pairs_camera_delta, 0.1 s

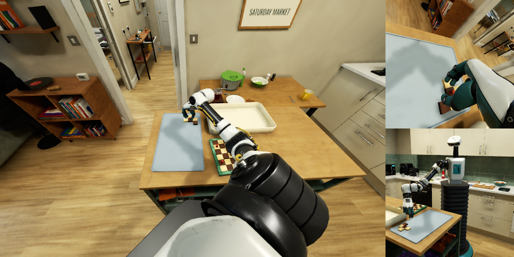R -24 -75 854, 0 67 74, -81 -43 39, 26, tips 15 26 124, 24 68 125, 6 68 125, -10 40 66, -22 39 59. Base. Head -44 47. Camera 668, 0 -68 -73

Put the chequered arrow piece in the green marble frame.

position x=+5 y=-26 z=+35 rotation rx=-0.1 ry=+3.1 rz=+3.3 grip=-1 thumb thumb_x=+0 thumb_y=+0 thumb_z=+0 index index_x=+0 index_y=+0 index_z=+0 middle middle_x=+0 middle_y=+0 middle_z=+0 ring ring_x=+0 ring_y=+0 ring_z=+0 little little_x=+0 little_y=+0 little_z=+0 | base forward=+0 left=+0 turn_left=+0.0
